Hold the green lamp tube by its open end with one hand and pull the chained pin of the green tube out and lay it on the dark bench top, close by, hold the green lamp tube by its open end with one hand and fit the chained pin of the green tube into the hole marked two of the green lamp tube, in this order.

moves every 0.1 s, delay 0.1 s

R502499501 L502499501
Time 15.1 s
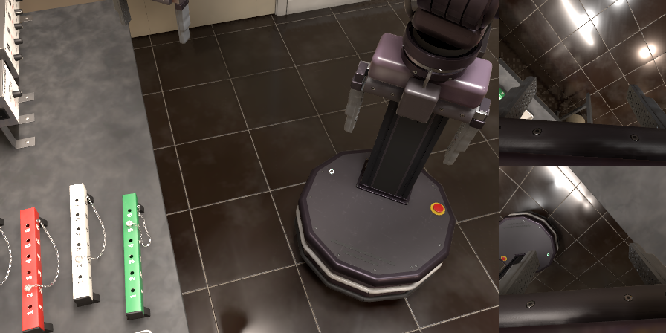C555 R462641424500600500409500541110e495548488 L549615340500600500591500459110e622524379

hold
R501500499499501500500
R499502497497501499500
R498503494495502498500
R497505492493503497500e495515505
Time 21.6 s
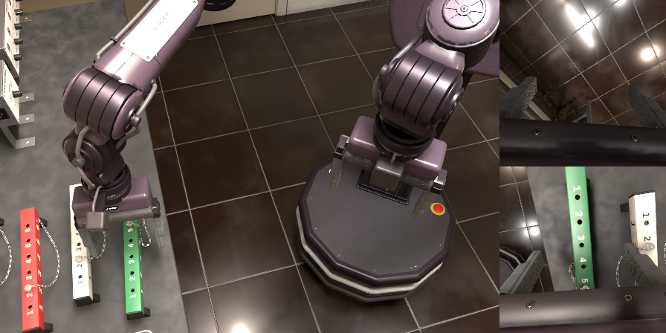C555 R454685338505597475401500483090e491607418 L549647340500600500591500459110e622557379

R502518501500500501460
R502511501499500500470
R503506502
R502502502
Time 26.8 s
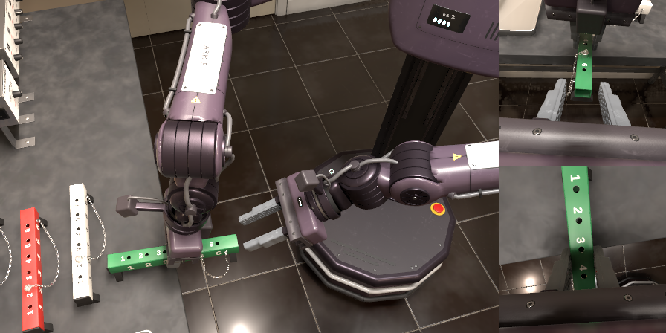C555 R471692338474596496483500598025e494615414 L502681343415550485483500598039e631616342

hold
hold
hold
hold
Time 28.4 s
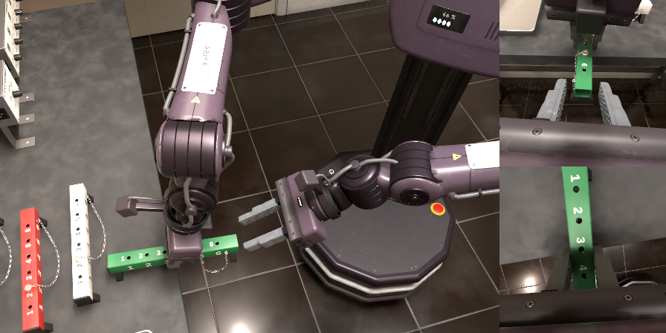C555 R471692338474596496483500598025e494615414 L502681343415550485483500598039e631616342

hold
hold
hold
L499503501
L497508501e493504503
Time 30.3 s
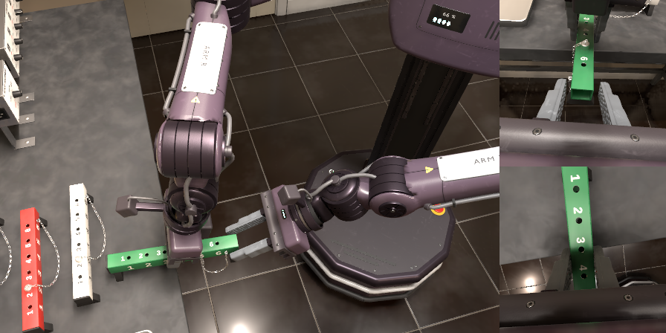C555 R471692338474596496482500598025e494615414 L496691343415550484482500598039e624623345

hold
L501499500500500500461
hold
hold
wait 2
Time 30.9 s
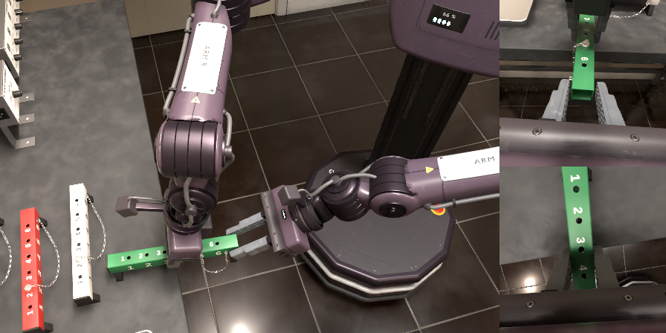C555 R471692338474596496482500598025e494615414 L496691343415550484482500598025e624623345

hold
hold
hold
R502500501500500499510
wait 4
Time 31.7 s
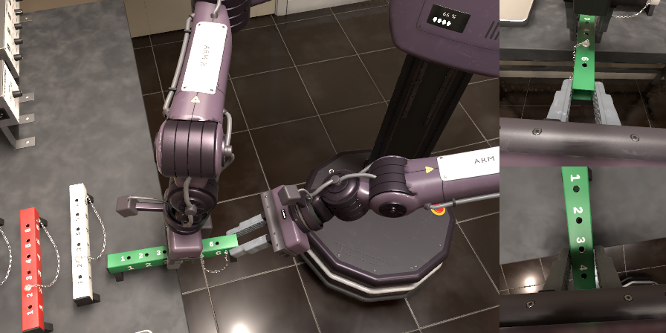C555 R471692338474597496482500598035e494615414 L496691343415550484482500598024e624623345

hold
hold
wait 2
R501494501
R501488501
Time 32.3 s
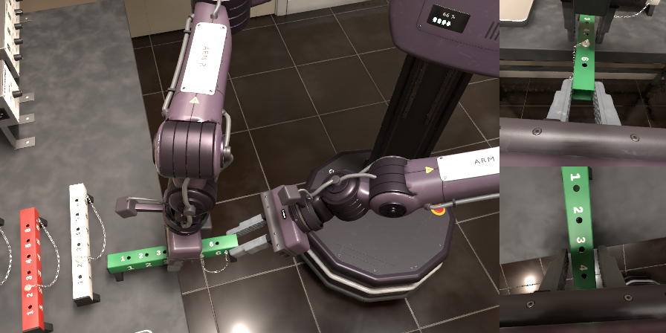C555 R471692338475597496482500598035e494615414 L496691343415550484482500598024e624623345

R502481501500499500500e502487498 Le498502501
R503477502499496500500e500481500
R504478502497483499500e491485513
R506483502495470497500
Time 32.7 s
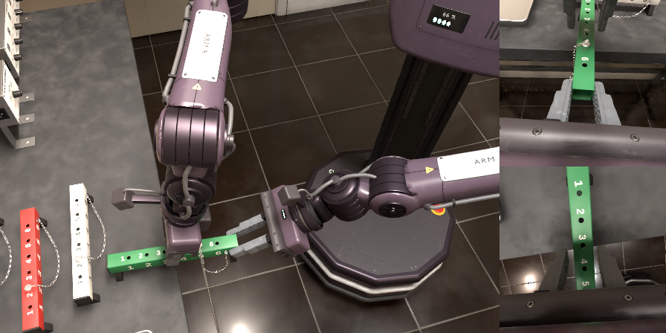C555 R471685338475597494480501598035e494609415 L496691343415550484482500598024e624623345

R510488503493464498500
R513491503492461499500
R515494502490461501500
R517496502488461504500
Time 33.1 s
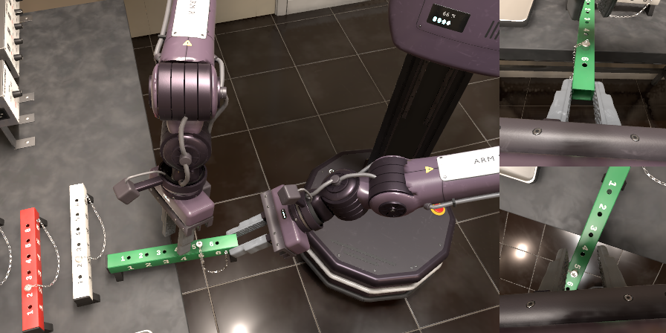C555 R475680339486596475433510574035e485608430 L496691343415550484481500598024e624623345

R517499503488462506500e491504533
R515501503487463507500
R512502502485465508500
R509503502485468509500
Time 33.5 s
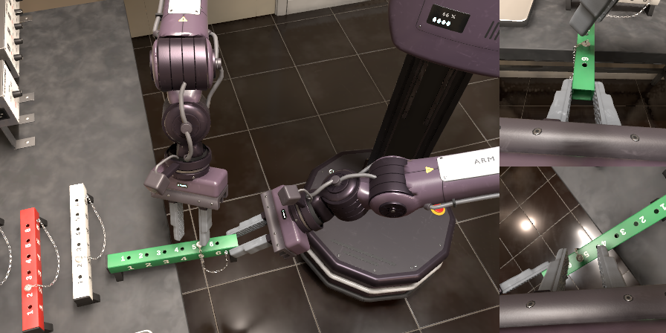C555 R481679340500588453403512522035e481611447 L496691343415550484482500598024e624623345

R507503502489476508500
R504501501493486506500
R502500500496493503500
hold
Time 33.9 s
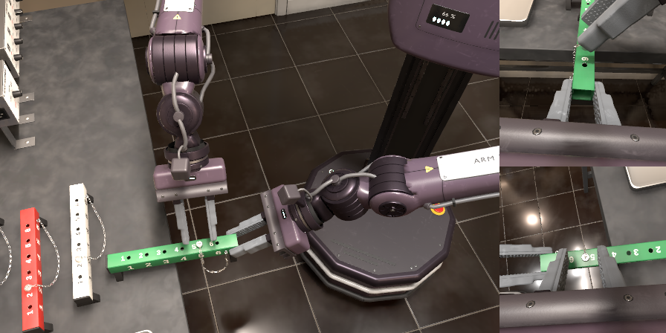C555 R484681340510580440401500484035e480613456 L496691343415550484482500598024e624623345

hold
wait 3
R501499500
hold
hold
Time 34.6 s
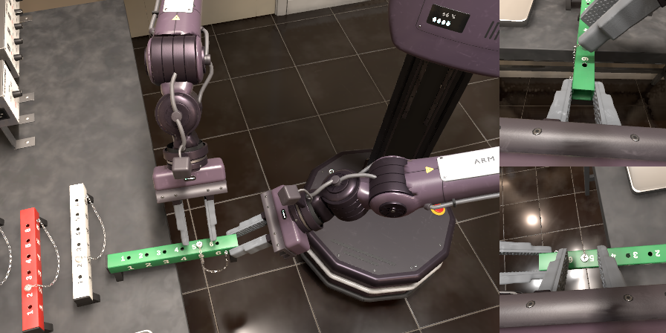C555 R484681340511579440402500482035e480614456 L496691343415550484482500598024e624623345

hold
R501502501500500500489
R502505501
R502507500
R502508500
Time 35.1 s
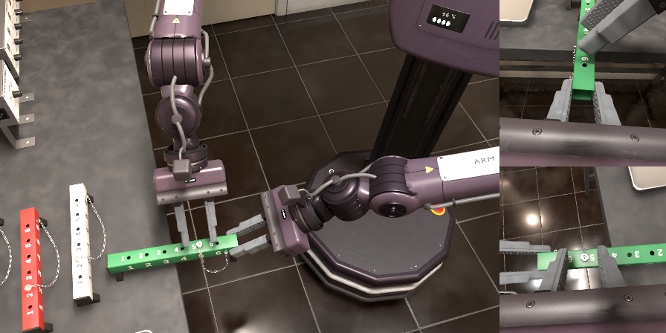C555 R484683340511579440402500482035e480614456 L496691343415550484482500598024e624623345

R501506501
R501503501
hold
hold
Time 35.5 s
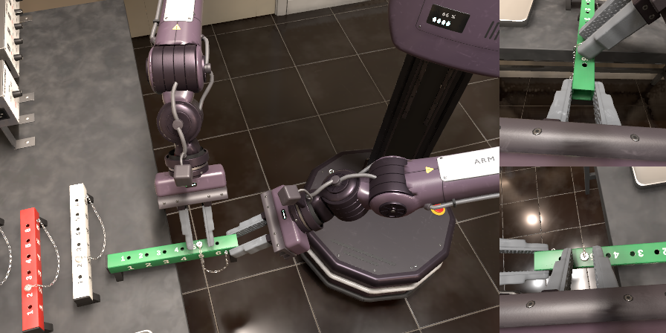C555 R484685340511579440402500482024e480615456 L496691343415550484482500598024e624623345

hold
R501499500500500500476
hold
hold
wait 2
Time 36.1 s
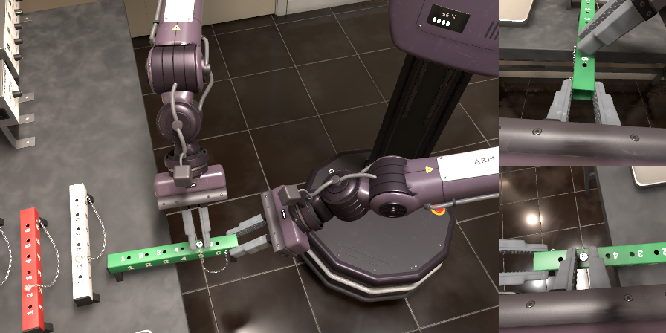C555 R483685340511579440402500482010e480615456 L496691343415550484482500598024e624623345

hold
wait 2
R502496501
R502491501
R502483501
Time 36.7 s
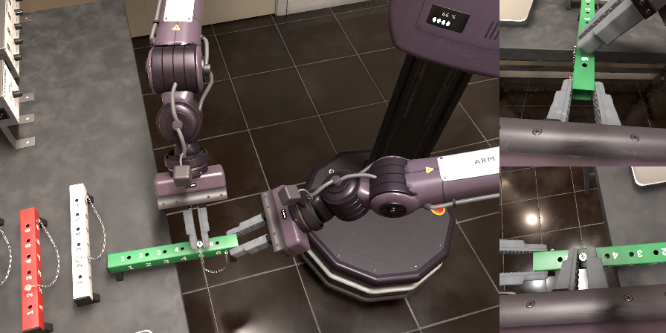C555 R484685340511579440402500482009e480615456 L496691343415550484482500598024e625623345

R502477501
R503474500 L502499500
R503475500e499491500
R501482501
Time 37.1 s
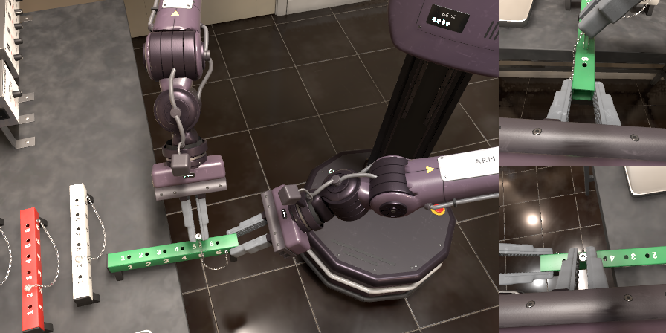C555 R484677340511579440402500482009e480613456 L496691343415550484482500598024e625623345

R501489501
hold
R501498500
hold
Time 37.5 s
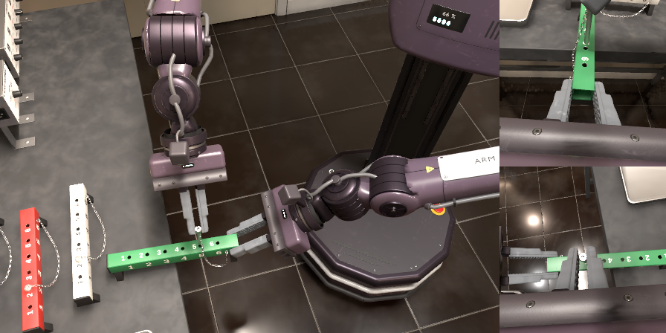C555 R484672340511579440402500482009e480611457 L496691343415550484482500598024e624623345

R501499501
hold
hold
hold
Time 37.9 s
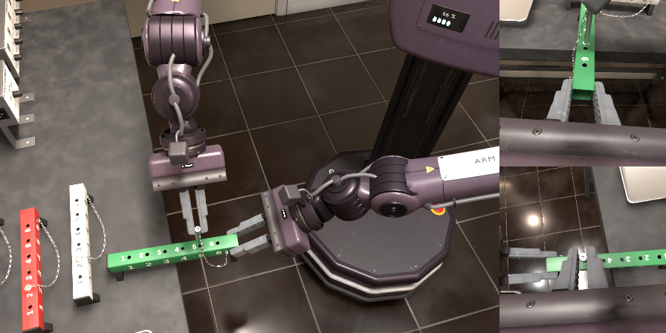C555 R484672340511579440402500482009e480611457 L496691343415550484482500598024e625623345

hold
hold
Re499507497
hold
R500499499501498504500
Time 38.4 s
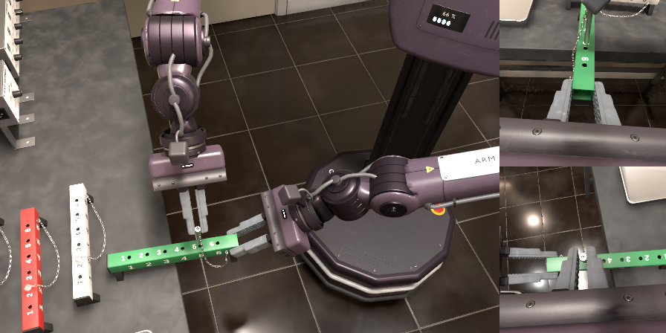C555 R484672340511579440402500482009e480612457 L496691343415550484482500598024e624622345

R500498495502495510500
R498499490506491519500
R495500486511486529500
R494502481515482534500
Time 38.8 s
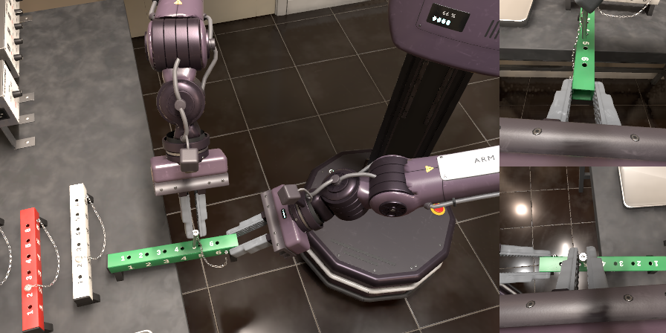C555 R483672337503583444405486474009e480611451 L496691343415550484482500598024e624622345

R493503479518480534500
R493506479521479533500
R493510479524479532500
R493514480527479530500
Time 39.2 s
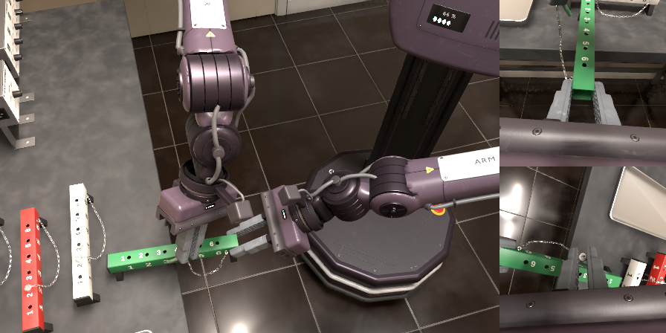C555 R479674328473589464434456440009e487604426 L496691343415550484482500598024e624622345

R493518483529480527500
R496518488526484521500
R498516493520488515500
R498515497517490511500
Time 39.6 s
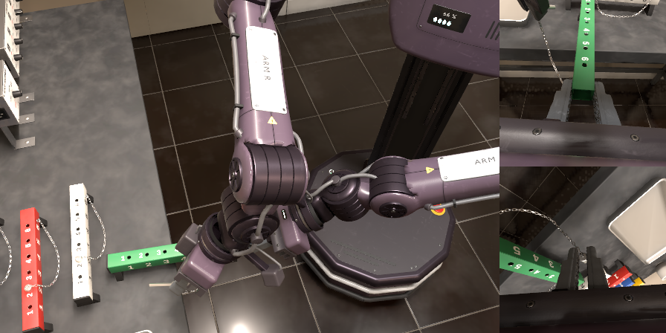C555 R476682320446584489472470409009e509605399 L496691343415550484482500598024e624622345

R498515498517491510500
R501509491512492508500
R501504491506495506500e545534485 Le499502502
R498508504505498504500e533529493
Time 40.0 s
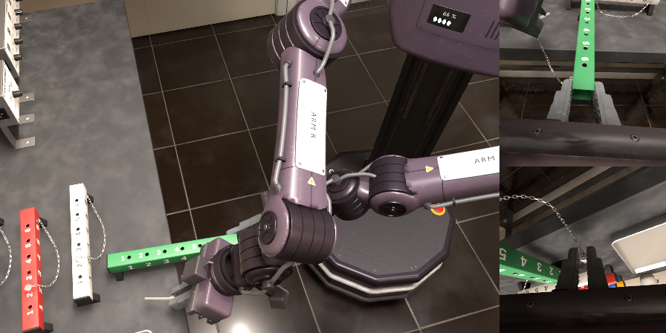C555 R474689317436577500488490401009e529617388 L496691343415550484482500598024e624622345

R495518514506498502500e514520498
R497514508505497502500e493509503
R494505507504500502500e483504505
R491504508e484505506
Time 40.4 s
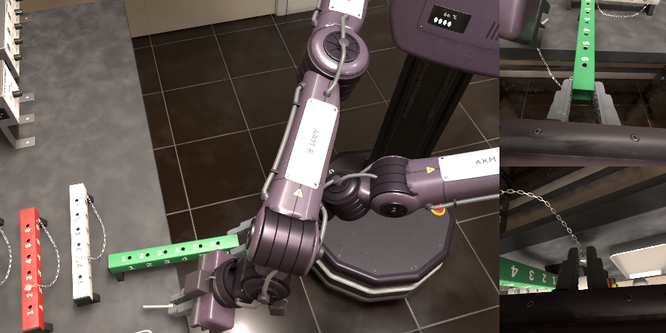C555 R473694317432574503493498400009e535624386 L497691343415550484482500598024e624623345

R490504505e489506505
R493504503e494505502
R497502503e496504501
R500500503e497503501
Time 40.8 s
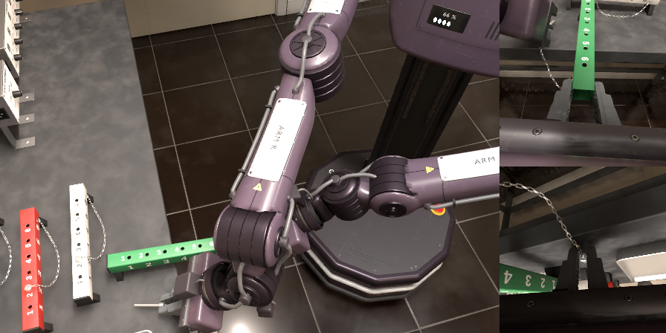C555 R468697318432573505492500400009e529626388 L496691343415550484482500598024e624623345

R500500504e497503501
Re499502500
R502499504500500500500
R502499503
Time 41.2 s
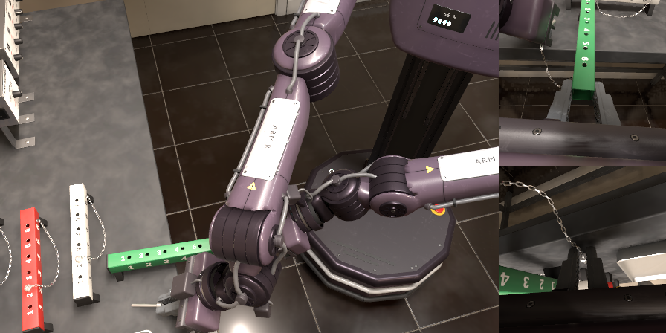C555 R468697318432573505492499400009e527627389 L496691343415550484482500598024e624623345

hold
hold
hold
hold
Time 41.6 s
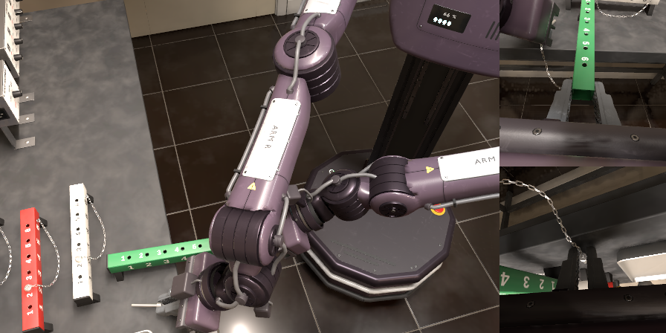C555 R468697318432573505492500400009e527627389 L496691343415550484482500598024e624623345

R502499503500500500515
hold
hold
hold
